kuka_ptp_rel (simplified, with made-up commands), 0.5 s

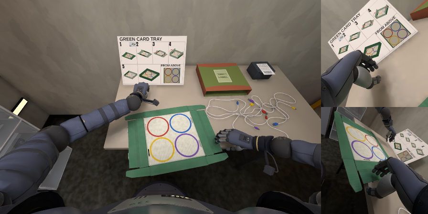R joints 43 84 -95 108 -10 19 57, 347 -305 829, 13 22 -97, 49 83 26, 46, tips 15 16 125, 21 77 126, 4 77 125, -12 78 122, -28 79 109. L joints 44 26 -71 82 -10 -45 75, 663 84 856, 43 -6 -90, -89 13 -44, 20, tips 15 -29 124, 21 -64 126, 4 -64 125, -12 -65 122, -28 -67 109. Torso joints 761. Base. Head 0 54. Camera 123 0 1463, 58 0 -81, 0 -100 0

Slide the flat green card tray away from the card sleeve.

R: PTP_REL {A1 -1.67, A2 -2.61, A3 0.05, A4 3.95, A5 0.55, A6 -6.34, A7 -1.59}
L: PTP_REL {A1 0.02, A2 -0.04, A3 -0.01, A4 -0.07, A5 0.02, A6 0.02, A7 -0.02}
L: GRIP(20.5)
